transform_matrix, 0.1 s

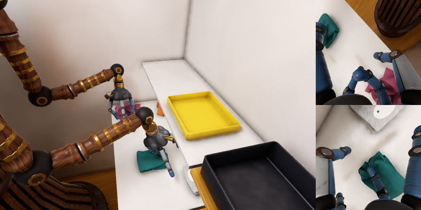R 657 -113 864, 36 -4 -93, -93 9 -36, 68, tips 0 -80 179, 146 0 158, 0 8 177, -146 0 158. L 508 209 896, -4 -42 -91, -100 10 0, 50, tips 0 35 179, 139 0 161, 0 -35 179, 26 0 113. Camera 395 -660 1615, 30 75 -59, 94 -35 3
right matrix: -0.101 -0.928 0.357 0.657 -0.995 0.093 -0.041 -0.113 0.005 -0.360 -0.933 0.864; gripper: 0.068; thumb: 0.000 -0.080 0.179; index: 0.146 0.000 0.158; middle: 0.000 0.008 0.177; ring: -0.146 0.000 0.158
left matrix: -0.090 -0.995 -0.041 0.508 -0.901 0.099 -0.422 0.209 0.424 -0.002 -0.906 0.896; gripper: 0.050; thumb: 0.000 0.035 0.179; index: 0.139 0.000 0.161; middle: 0.000 -0.035 0.179; ring: 0.026 0.000 0.113

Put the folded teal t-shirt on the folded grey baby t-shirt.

right matrix: -0.101 -0.925 0.368 0.659 -0.995 0.094 -0.037 -0.113 -0.001 -0.369 -0.929 0.865; ring: -0.146 0.000 0.157
left index: 0.140 0.000 0.160; ring: 0.025 0.000 0.113
